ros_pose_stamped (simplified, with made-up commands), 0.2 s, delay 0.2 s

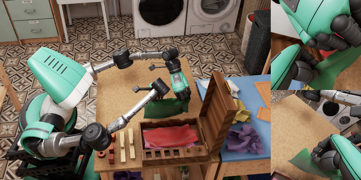R 585 86 162, -4 3 -100, -23 97 4, 0, tips 14 46 123, 22 56 125, 3 47 124, -12 47 122, -28 49 110. L 717 119 160, 29 8 -95, -24 97 0, 0, tips 14 -37 125, 19 -50 125, 4 -49 126, -12 -47 122, -27 -49 109. Base. Camera 716 -871 1171, -16 70 -70, 98 18 -4
right_pose: {position: {x: 0.5846, y: 0.0861, z: 0.1623}, orientation: {x: 0.115, y: -0.993, z: -0.017, w: 0.017}}
right_gripper: {position: 0.0000}
right_thumb: {thumb_x: 0.0141, thumb_y: 0.0461, thumb_z: 0.1226}
right_index: {index_x: 0.0217, index_y: 0.0557, index_z: 0.1255}
right_middle: {middle_x: 0.0034, middle_y: 0.0475, middle_z: 0.1245}
right_ring: {ring_x: -0.0124, ring_y: 0.0466, ring_z: 0.1219}
right_little: {little_x: -0.0277, little_y: 0.0490, little_z: 0.1096}
left_pose: {position: {x: 0.7165, y: 0.1188, z: 0.1604}, orientation: {x: -0.118, y: 0.981, z: 0.021, w: 0.152}}
left_gripper: {position: 0.0000}
left_thumb: {thumb_x: 0.0144, thumb_y: -0.0370, thumb_z: 0.1250}
left_index: {index_x: 0.0193, index_y: -0.0502, index_z: 0.1253}
left_middle: {middle_x: 0.0035, middle_y: -0.0490, middle_z: 0.1262}
left_ring: {ring_x: -0.0124, ring_y: -0.0473, ring_z: 0.1218}
left_little: {little_x: -0.0274, little_y: -0.0494, little_z: 0.1095}
base: {forward: 0.0000, left: 0.0000, turn_left: 0.000}

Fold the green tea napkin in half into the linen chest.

right_pose: {position: {x: 0.5888, y: 0.0593, z: 0.1597}, orientation: {x: 0.121, y: -0.992, z: 0.002, w: 0.023}}
right_thumb: {thumb_x: 0.0166, thumb_y: 0.0573, thumb_z: 0.1178}
right_index: {index_x: 0.0205, index_y: 0.0462, index_z: 0.1219}
right_middle: {middle_x: 0.0040, middle_y: 0.0448, middle_z: 0.1233}
right_ring: {ring_x: -0.0124, ring_y: 0.0474, ring_z: 0.1219}
left_pose: {position: {x: 0.7201, y: 0.0939, z: 0.1569}, orientation: {x: -0.119, y: 0.981, z: 0.020, w: 0.155}}
left_thumb: {thumb_x: 0.0171, thumb_y: -0.0567, thumb_z: 0.1180}
left_index: {index_x: 0.0195, index_y: -0.0391, index_z: 0.1211}
left_middle: {middle_x: 0.0044, middle_y: -0.0420, middle_z: 0.1230}
left_ring: {ring_x: -0.0123, ring_y: -0.0477, ring_z: 0.1218}
base: {forward: 0.0001, left: -0.0001, turn_left: 0.000}
